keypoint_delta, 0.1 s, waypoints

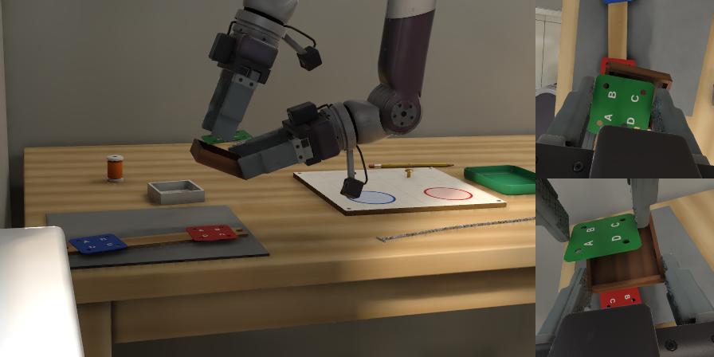R -24 236 1052, -93 32 -20, -21 1 98, 71. L -58 187 1033, -35 93 -14, -25 5 97, 59. Camera 335, 1 24 97, 100 -3 0

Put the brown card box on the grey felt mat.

R496499495501495501498494480 L500500499502501496498501507
